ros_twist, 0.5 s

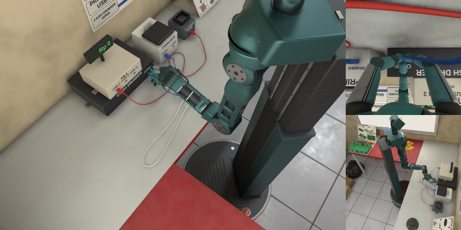R 349 -356 840, 58 -55 -60, 81 42 40, 6, tips 0 -9 152, 8 5 152, -14 8 151. Base. Camera 306 486 1918, -2 -50 -87, -100 9 -3

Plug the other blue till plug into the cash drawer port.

twist: {linear: {x: 0.014, y: -0.013, z: 0.000}, angular: {x: 0.00, y: 0.00, z: 0.00}}
gripper: {position: 0.000}
thumb: {thumb_x: 0.000, thumb_y: 0.000, thumb_z: 0.000}
index: {index_x: 0.000, index_y: 0.000, index_z: 0.000}
middle: {middle_x: 0.000, middle_y: 0.000, middle_z: 0.000}
cmd_vel: {linear: {x: 0.000, y: 0.000}, angular: {z: 0.000}}
